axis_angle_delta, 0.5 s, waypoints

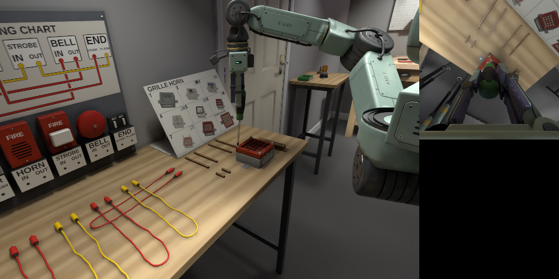R 668 -22 235, 0 0 -100, 76 -65 0, 31. Base. Camera 130 483 449, 73 -52 -44, -60 -80 -6

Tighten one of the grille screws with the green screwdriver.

position: 0.4 0.1 -0.3; rotation: -0.01 0.00 -1.00 67.5; gripper: 2.2
